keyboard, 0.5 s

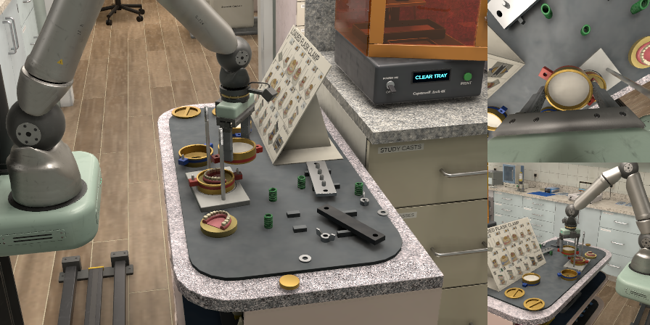R -31 638 1389, 0 100 0, -40 0 -92, 88. Base. Camera 741, -1 44 90, 100 3 0

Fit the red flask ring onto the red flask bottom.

> a47 f13 s32 e11 x9
